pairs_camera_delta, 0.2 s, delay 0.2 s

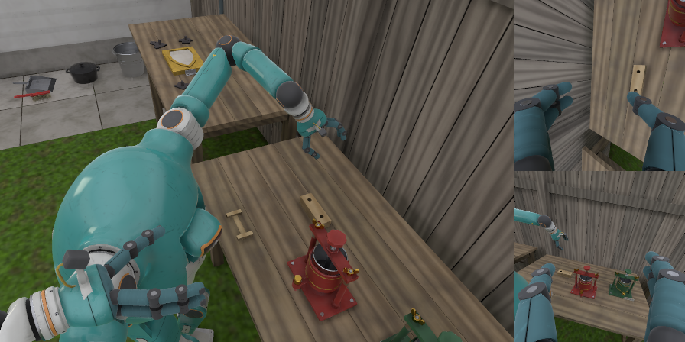R -124 134 511, 84 -27 47, 55 44 -71, 126, tips 0 -75 146, 12 74 147, -12 74 147. L 222 -82 1075, 58 53 63, -75 64 16, 80, tips 0 50 146, 12 -47 147, -12 -48 147. Base. Camera 1794, 5 -72 -70

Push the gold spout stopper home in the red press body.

R: position x=+1 y=+1 z=+0 rotation rx=+0.1 ry=+0.0 rz=+0.1 | L: position x=+10 y=-8 z=+8 rotation rx=-1.7 ry=-0.5 rz=-3.8 grip=+1 thumb thumb_x=+0 thumb_y=+0 thumb_z=+0 index index_x=+0 index_y=+0 index_z=+0 middle middle_x=+0 middle_y=+0 middle_z=+0
